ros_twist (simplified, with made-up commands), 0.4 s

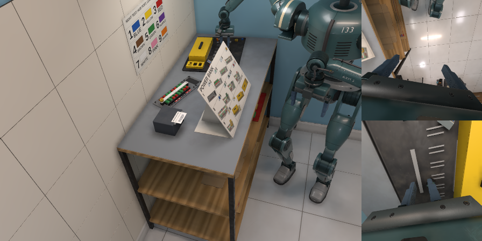R -48 -660 68, 0 -1 -100, 48 -88 1, 30. L 411 67 223, 0 0 -100, 0 100 0, 110. Base. Camera 1340 364 1044, -49 -55 -68, -66 74 -13

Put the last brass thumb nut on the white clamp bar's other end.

right_twist: {linear: {x: 0.000, y: 0.000, z: 0.000}, angular: {x: 0.00, y: 0.00, z: 0.00}}
right_gripper: {position: 0.030}
left_twist: {linear: {x: 0.000, y: 0.000, z: 0.000}, angular: {x: 0.00, y: 0.00, z: 0.00}}
left_gripper: {position: 0.110}
cmd_vel: {linear: {x: -0.001, y: 0.000}, angular: {z: -0.130}}
